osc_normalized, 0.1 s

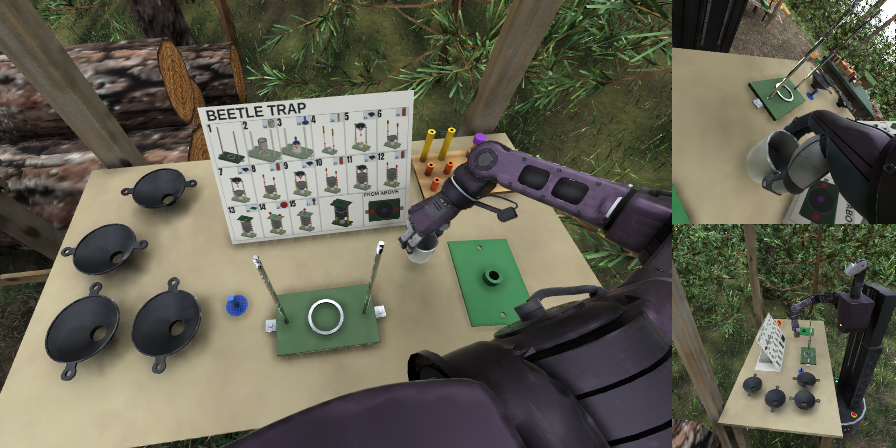R 339 -308 84, 1 0 -100, -4 100 0, 48, tips 13 9 104, 20 70 105, 5 69 105, -8 34 53, -17 33 48. Base. Camera 115 -30 632, 51 -20 -84, -37 -93 0

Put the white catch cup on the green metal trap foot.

[0.054, 0.155, 0.055, 0.004, 0.010, 0.088, 0.17, 0.000, 0.000, 0.000, 0.000, 0.000, 0.000, 0.000, 0.000, 0.000, 0.000, 0.000, 0.000, -0.003, 0.000, -0.010, 0.000, 0.000, 0.000]
